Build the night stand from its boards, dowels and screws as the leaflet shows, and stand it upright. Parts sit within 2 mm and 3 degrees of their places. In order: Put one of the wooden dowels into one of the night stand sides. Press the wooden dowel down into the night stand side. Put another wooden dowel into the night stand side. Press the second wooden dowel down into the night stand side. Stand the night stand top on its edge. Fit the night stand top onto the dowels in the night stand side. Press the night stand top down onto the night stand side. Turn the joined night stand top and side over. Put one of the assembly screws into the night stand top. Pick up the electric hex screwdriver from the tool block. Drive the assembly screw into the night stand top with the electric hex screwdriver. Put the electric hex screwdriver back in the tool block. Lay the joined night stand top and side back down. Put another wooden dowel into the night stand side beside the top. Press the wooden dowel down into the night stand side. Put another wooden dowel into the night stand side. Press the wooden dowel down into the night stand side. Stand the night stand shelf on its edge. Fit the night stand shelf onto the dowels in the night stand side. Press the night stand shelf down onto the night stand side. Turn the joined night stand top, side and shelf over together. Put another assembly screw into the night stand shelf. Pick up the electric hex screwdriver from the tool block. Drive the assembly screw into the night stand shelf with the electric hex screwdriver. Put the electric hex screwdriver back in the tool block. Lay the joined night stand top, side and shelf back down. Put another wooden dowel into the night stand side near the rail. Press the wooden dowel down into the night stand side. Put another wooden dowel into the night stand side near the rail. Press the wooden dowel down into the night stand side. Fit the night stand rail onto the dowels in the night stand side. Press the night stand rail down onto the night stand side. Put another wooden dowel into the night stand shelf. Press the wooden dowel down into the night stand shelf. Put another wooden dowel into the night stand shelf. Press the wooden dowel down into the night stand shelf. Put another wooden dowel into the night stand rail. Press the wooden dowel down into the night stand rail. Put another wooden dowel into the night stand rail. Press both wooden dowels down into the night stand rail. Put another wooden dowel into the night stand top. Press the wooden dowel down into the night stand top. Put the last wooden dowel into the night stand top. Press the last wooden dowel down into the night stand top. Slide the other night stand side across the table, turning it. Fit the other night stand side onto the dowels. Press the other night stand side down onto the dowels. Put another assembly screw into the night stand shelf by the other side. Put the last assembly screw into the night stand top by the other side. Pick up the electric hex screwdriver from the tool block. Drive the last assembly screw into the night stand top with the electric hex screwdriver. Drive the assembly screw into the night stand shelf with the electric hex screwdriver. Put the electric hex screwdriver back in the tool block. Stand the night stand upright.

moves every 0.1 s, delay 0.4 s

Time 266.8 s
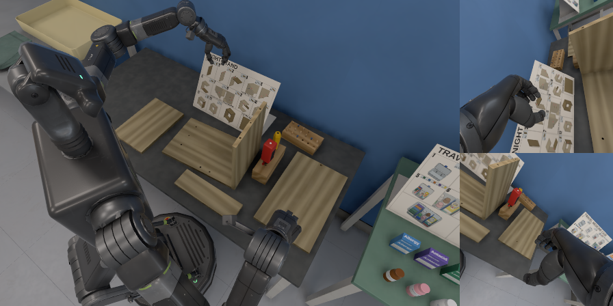C556 R527682303501600500557499582074t515502624i521591625m504591625r488592622l472594608e488695244 L484675482500600500400500500030t515476624i521431626m504431625r488430621l472428609e387644467

Lt500515502i501485502m500489502r500511495l501505499
Lt500526501i502473501m501476502r501528475l504521489
Lt500528499i502473498m502471500r502527459l507533468
Lt500522497m502475498r501515456l506526459
Lt500512497i501491497r500503472l501509467
Lr501500488l500500482
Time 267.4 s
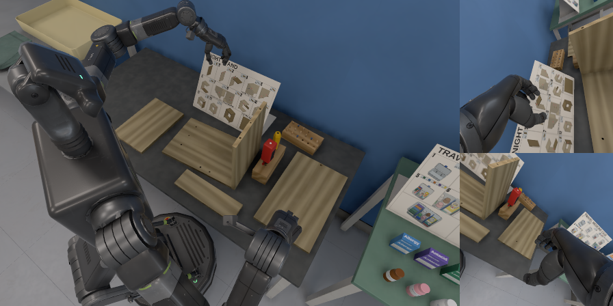C556 R527682303501600500557499582074t515502624i521591625m504591625r488592622l472594608e488695244 L485675482500600500400500500048t515485626i522420627m504424627r488438618l473432608e387644467

Lr501500495
Ll500499497
Ll500500498
B504500495
B512499483
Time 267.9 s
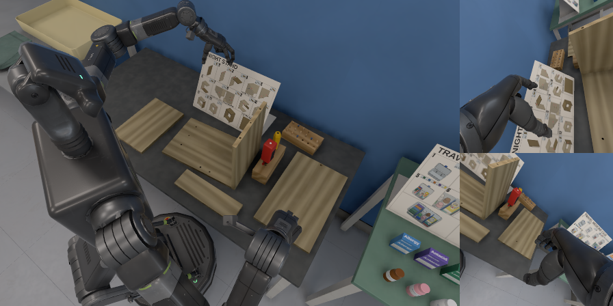C556 R527682303501600500557499582074t515502624i521591625m504591625r488592622l472594608e488695244 L485675482500600500400500500096t515511623i523399626m506394625r490460568l478461562e387644467

B523498466
B534496451
B543495440
B548494433
B550494428
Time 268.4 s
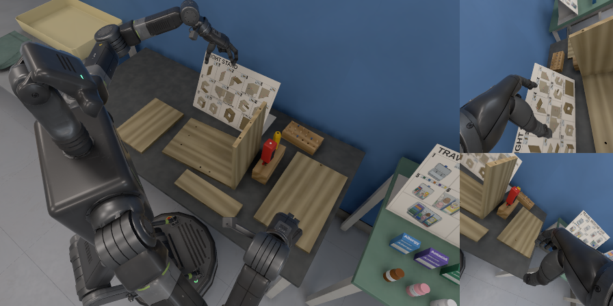C556 R527682300501600500560499580074t515502624i521591625m504591625r488592622l472594608e488695243 L491674480501600500400501503096t515512623i523398626m506394625r491460566l478461559e391644469

B550494428
B548494432
B542495440
B534496451
B525497464
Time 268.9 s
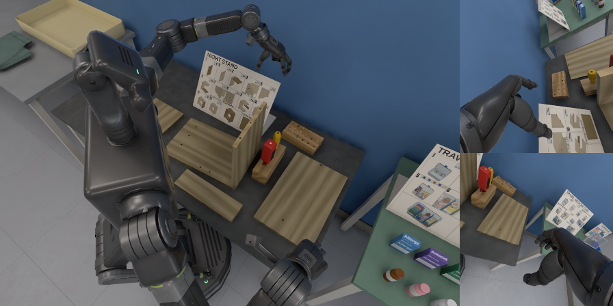C556 R540682283501600500577500564074t515502624i521591625m504591625r488592622l472594608e487695236 L547675466500600500404500526096t515512623i523398626m506394625r491460566l478461559e442644477

L496497500 B514499480
hold
hold
hold
hold
